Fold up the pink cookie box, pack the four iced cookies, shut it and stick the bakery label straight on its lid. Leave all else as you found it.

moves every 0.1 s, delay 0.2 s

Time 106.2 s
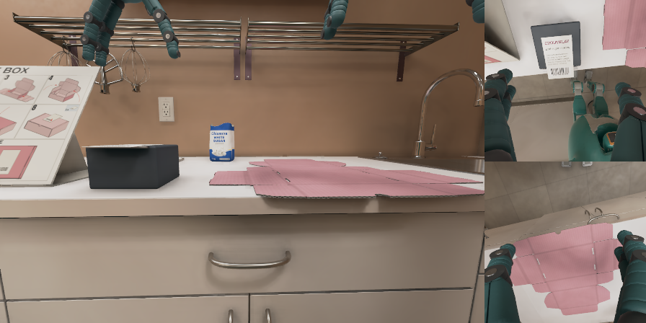C507 R546468301500600499401500513126t500425646i512574647m488574647e605423259 L453463330500600500599501487126t500575645i512426647m488426647e402423279 E508507

hold
R500496499e502505505 L500496499e498503503
R500487498501500500500e503509511 L500486498501500500500e496504507
R500478498e502505512 L500476498502500500500e497499507
R500472498501500500500e499499509 L500471498e500493505
R499469498501500500500e495496507 L500468498501500500500e503490504
R500471499e494494504 L500471498e505488501
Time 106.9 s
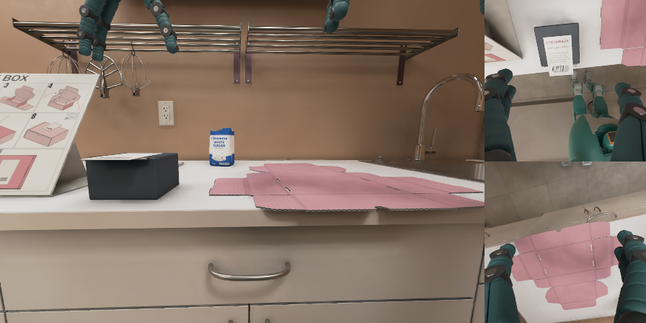C507 R546467299500600501401500513126t500425646i512574647m488574647e606433262 L453462328500600503599501487126t500575645i512426647m488426647e401430281 E508507

R500478500e493493500 L500478500e506487498
R500486501e493497499 L500486502e508490498
R500494503498500500500e492502498 L500494504498500500500e509494498
R501503505497501501500e493509502 L501505506e508504502
R501506504e497509503 L501507505498500500500e504507504
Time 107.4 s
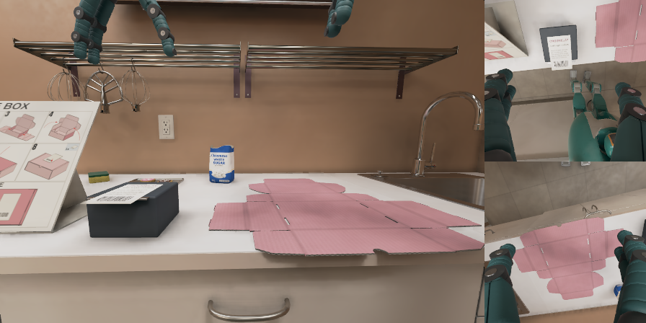C507 R545472297501600501401500513126t500425646i512574647m488574647e601447262 L453467327500600502599501487126t500575645i512426647m488426647e405441279 E508507

L500506502
R500498500
hold
hold
B500498501
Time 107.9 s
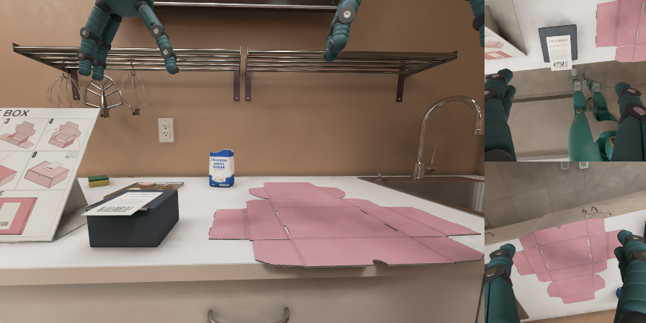C507 R546475298500600499401500514126t500425646i512574647m488574647e601451262 L453470328500600500599500487126t500575645i512426647m488426647e406444280 E508507

B501494502
B502490503
B502486504
B503482506
B503478507
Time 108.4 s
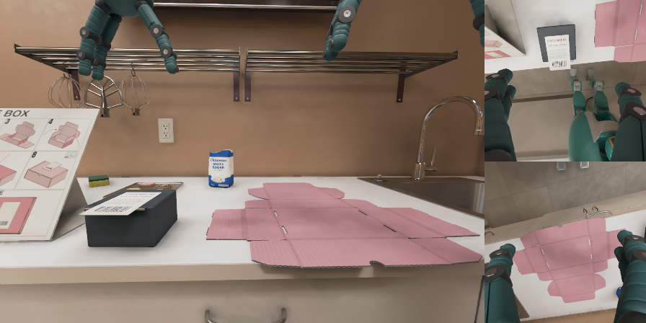C507 R546475298500600499401500514126t500425646i512574647m488574647e601451262 L453470328500600500599500487126t500575645i512426647m488426647e406444280 E508507

B504475508
B504472509
B505469510
B505466511
B506464511
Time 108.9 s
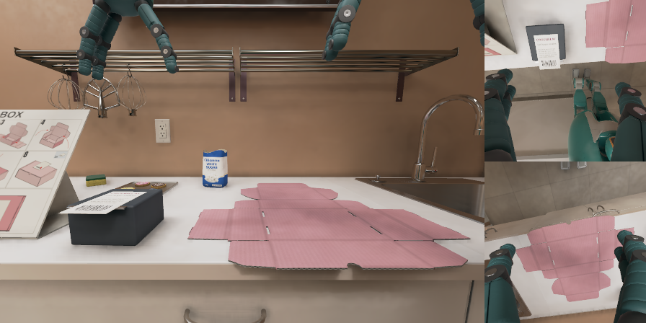C507 R546475298500600499401500514126t500425646i512574647m488574647e601450262 L453470328500600500599500487126t500575645i512426647m488426647e406444280 E508507

B506463512
B506463512
B506462512
B506461512
B506461512
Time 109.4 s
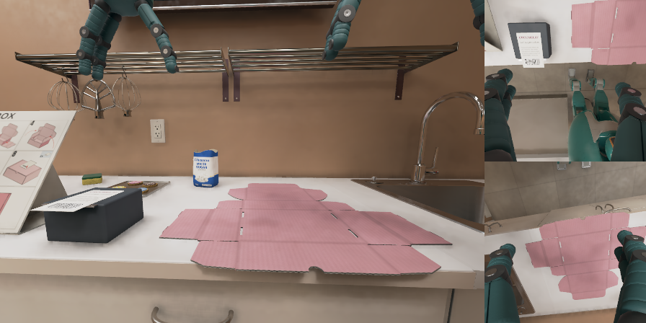C507 R546475298500600499401500514126t500425646i512574647m488574647e601450262 L453470328500600500599500487126t500575645i512426647m488426647e406444280 E508507

B506462512
B506464512
B506466512
B505468511
B505470509
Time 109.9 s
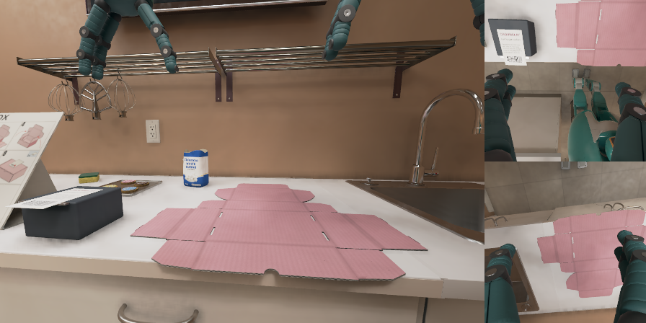C507 R546475298500600499401500514126t500425646i512574647m488574647e601450262 L453470328500600500599500487126t500575645i512426647m488426647e406444280 E508507

B504472508
B504475508
B503479507
B502483506
B502487504
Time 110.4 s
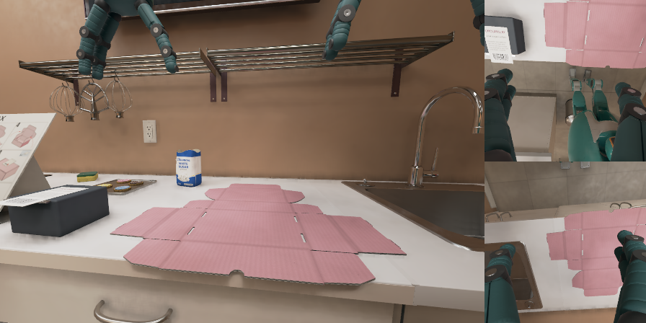C507 R546475298500600499401500514126t500425646i512574647m488574647e600450262 L453470328500600500599500487126t500575645i512426647m488426647e406444280 E508507

B502491503
B501495501
hold
hold
hold
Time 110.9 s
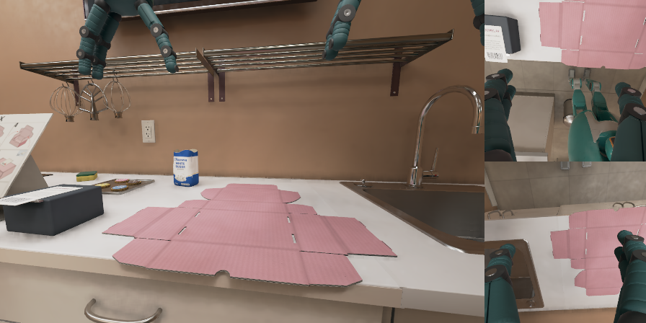C507 R546475298500600499401500514126t500425646i512574647m488574647e600450262 L453470328500600500599500487126t500575645i512426647m488426647e406444280 E508507

hold
hold
E499501
E490516
E475540
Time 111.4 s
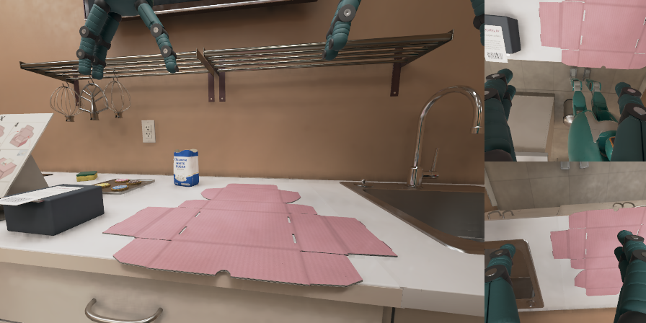C507 R546475298500600499401500514126t500425646i512574647m488574647e601450262 L453470328500600500599500487126t500575645i512426647m488426647e406444280 E508507

E461562
E460565
E471547
hold
hold
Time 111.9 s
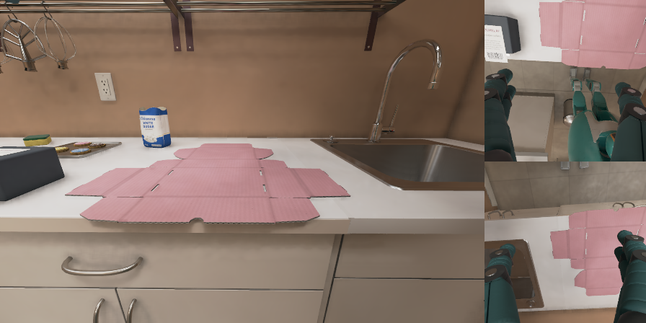C521 R533469304500600499400500498126t500425646i512574647m488574647e594444277 L437464318500600500600500504126t500575645i512426647m488426647e398438263 E499522

hold
hold
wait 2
Rt500504500i500496500m500496500 L500509505501504500500t500496500i500504500m500504500e499500499
Rt500512500i500488500m500488500 L501518510502508499500t500488500i500512500m500512500e497501498
L501522513503510499500t500488500i500512500m500512500e497501498
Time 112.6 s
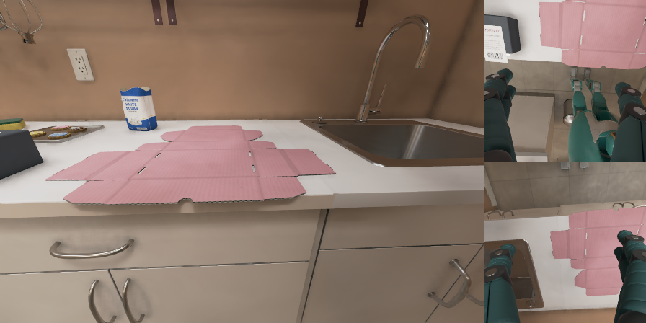C523 R532468305500600499400500496126t500425646i512574647m488574647e593443279 L436463317500600500600500505126t500575645i512426647m488426647e398437261 E497524

Rt500510499i500490499m500490499 L501522513503510499500t500490500i500511500m500511500e497502499
Rt500507500i500490500m500490500 L501520512503510499500t500493500i500510500m500510500e498505501
Rt500506500i500496500m500496500 L500522512502510499500t500495500i500504500m500504500e498509503
Rt500506500i500495500m500495500 L501521512503510499500t500495500i500504500m500504500
Rt500498500i500497500m500497500 L501523513503510499500t500502500
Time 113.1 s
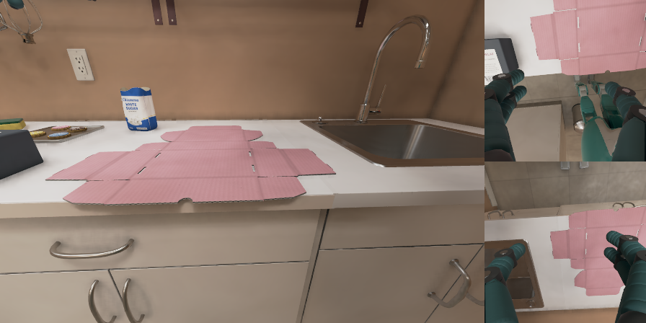C523 R532468305500600499400500496101t500440646i512558647m488558647e593443279 L436474323501600504599499488101t500560646i512442647m488442647e397438261 E497524

Rt500510501i500487500m500487500 L501521513503510498500t500490501i500513500m500513500
Rt500502500i500499500m500499500 L501521513502510498500t500498500i500502500m500502500
Rt500510500i500493500m500493500 L501521512502510499500t500493500i500504500m500504500
Rt500498499i500505500m500505500 L501521512504510499500t500502499i500495500m500495500
L500522512508508496500
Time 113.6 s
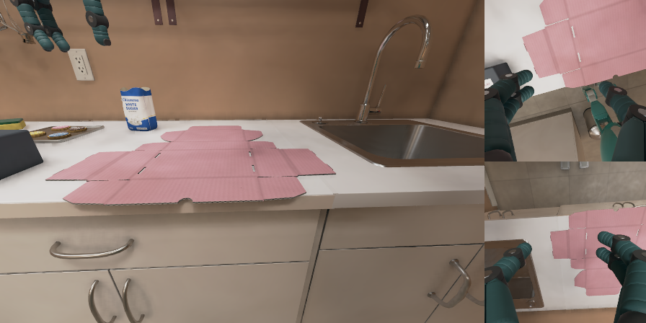C523 R532468305500600499400500496084t500448646i512549647m488549647e593443279 L437486331505600508595497468085t500553647i512451647m488451647e396446264 E497524

L500521511511507494500
L500521511513507492500
L500521511513507492500
L500522511513507492500
L500522511513507492500
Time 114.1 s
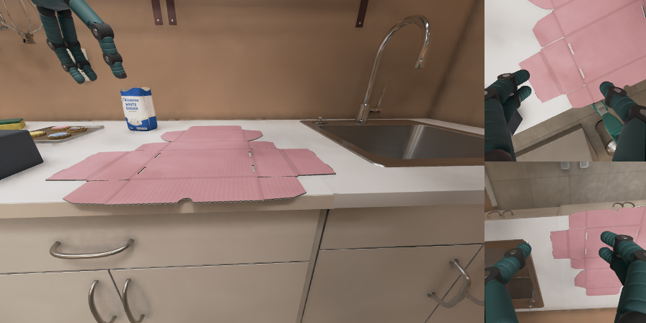C523 R532468305500600499400500496090t500446646i512553647m488553647e593443279 L437498338516596523589496454090t500554646i512447647m488447647e388454260 E497524

L500522511513507492500
L500521512513507491500
L500521512513507491500
L500522511513506492500
L500523511513506492500
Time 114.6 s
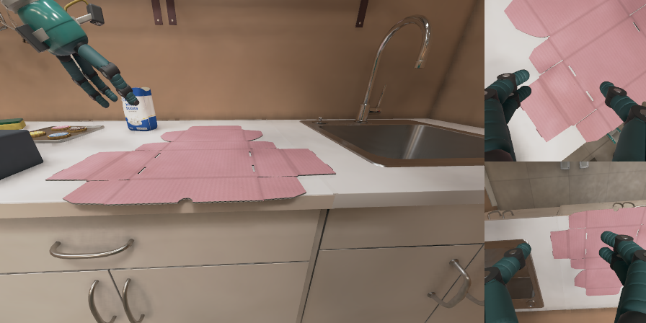C523 R532468305500600499400500496090t500446646i512553647m488553647e593443279 L438509345534584542581496442090t500554646i512447647m488447647e381464254 E497524

L500520511513506493500
L499513507508504495500
L500504503
L500500501501500500500
hold
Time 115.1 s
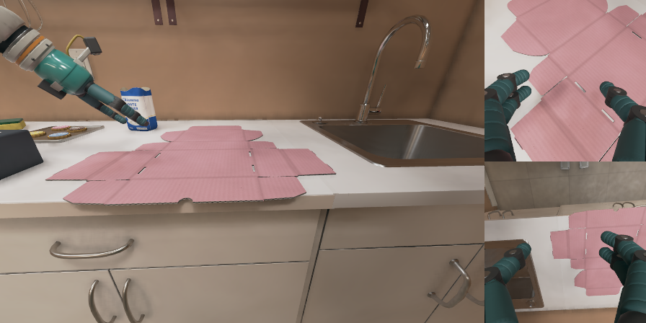C523 R532468305500600499400500496090t500446646i512553647m488553647e593443279 L438518350547571552575499434090t500554646i512447647m488447647e378473251 E497524

hold
hold
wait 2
R499501502501500501500
R498502505502500501500
R496504509503501502500
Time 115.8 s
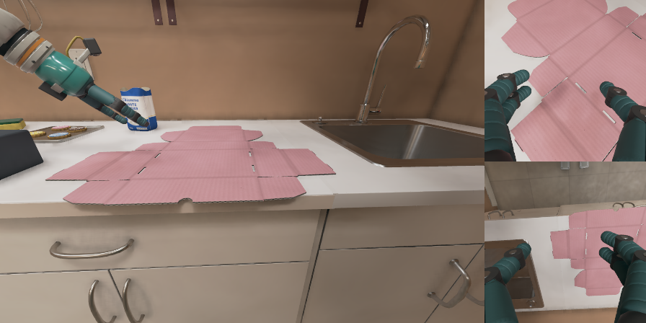C523 R531468305500600500400500496090t500446646i512553647m488553647e593444279 L438518350547571553575500434090t500554646i512447647m488447647e378473251 E497524

R494506513505501504500
R493507517507500505500
R492507520509500505500
R491508523510500506500e504504500
R490508528512500507500e505505500
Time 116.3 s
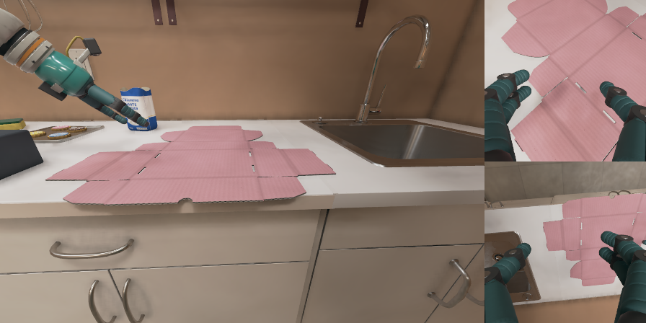C523 R528471313493599510400493496090t500446646i512553647m488553647e593446280 L438518350547571553575500434090t500554646i512447647m488447647e378473251 E497524

R490508532514500507500e505508500
R489506535516499507500e505509500
R489504537518498507500e505510500
R490504539520497507500e507512500
R490500540522495507500e507512499 L500500500
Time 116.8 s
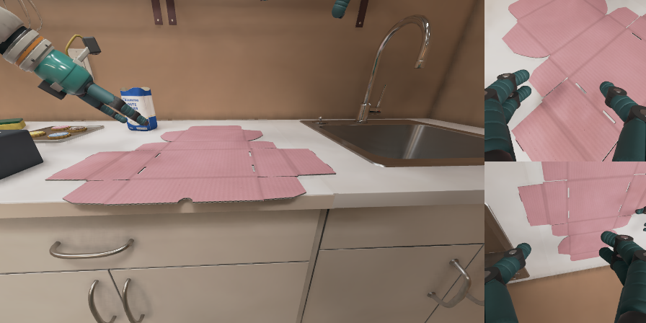C523 R523474329482593532402483492090t500446646i512553647m488553647e595449280 L438518350547571553575500434090t500554646i512447647m488447647e378472251 E497524

R491497540524494506500e507513499
R490493539526493505500e508514499
R490492537527491504500e508515500
R489489533529489502500e508516499
R488485528531488501500e508516498
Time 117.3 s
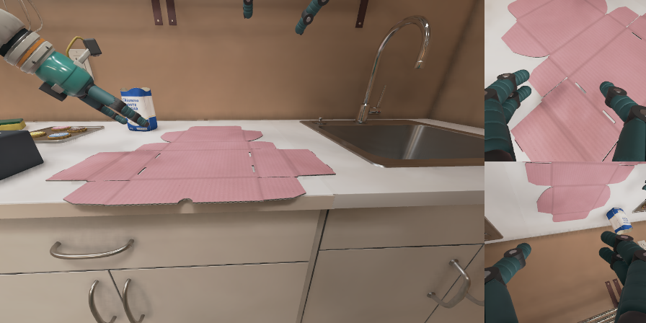C523 R516472353466566566406481471090t500446646i512553647m488553647e598457280 L438519350547571553575500434090t500554646i512447647m488447647e378473251 E497524

R487483520532486500500e509516497
R485485513532484498500e509517497
R483485504533483496500e509517497
R481488494533481494500e509517496
R479493485533479492500e509518496
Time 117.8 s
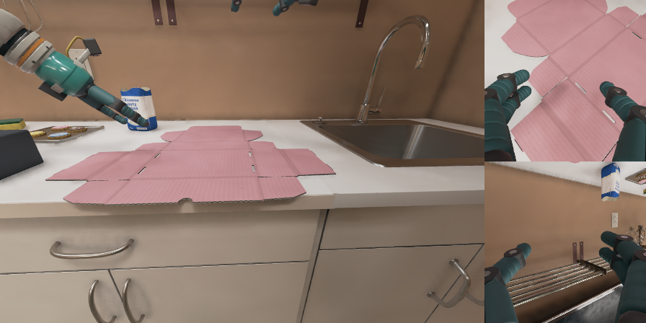C523 R508463363445524580419509442090t500446646i512553647m488553647e603465279 L438518350547571553575500434090t500554646i512447647m488447647e378473251 E497524

R478497475533478491500e508518495
R477505466533477489500e508519495
R479510461534476486500
R482516461534478484500
R486517465534481484500
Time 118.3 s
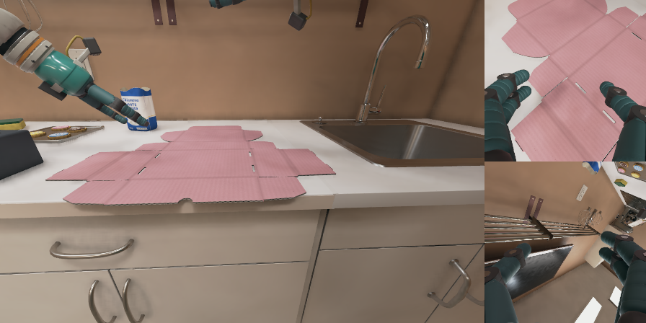C523 R495463348417495556453561436090t500446646i512553647m488553647e607473277 L438519350547571553575500434090t500554646i512447647m488447647e378473251 E497524

R489517473533485483500e500510499
R492517481533488482500e499507500
R495519487532490482500e498505501
R497523491531491481500e498505501
R499525494530492480500e498504501
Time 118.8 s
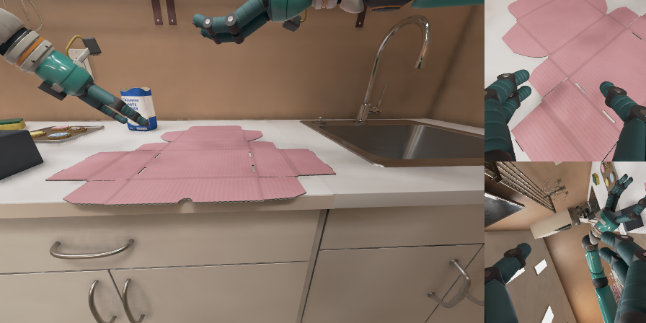C523 R490472334404499528493597479090t500446646i512553647m488553647e607478276 L438518350547571553575500434090t500554646i512447647m488447647e378473251 E497524

R501527498528493480500e498503501
R504531501527494479500e498503501
R507532504525494479500e498503501
R510532507523495479500e498503501
R512532510522496479500e498503501
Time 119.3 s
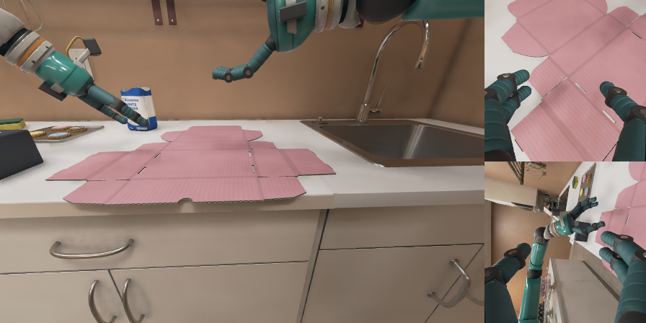C523 R491488333405523520528591531090t500446646i512553647m488553647e606480277 L438518350547571553575500434090t500554646i512447647m488447647e378473251 E497524

R514531512521496479500e498502501
R516528514519497479500e498501501
R517526515517497480500e498502501
R518523516516498481500e498502501
R519522517514499482500e499502501
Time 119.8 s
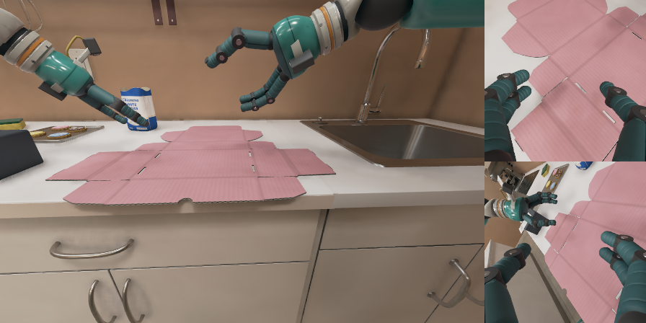C523 R499504339417549526553557563090t500446646i512553647m488553647e605482277 L438518350547571553575500434090t500554646i512447647m488447647e378473251 E497524

R520519517513499483500e499501501
R519517515511499484500e499501501
R518513514510500485500e498501500
R517511513509500487500e498501500
R515509512508500489500e499501500
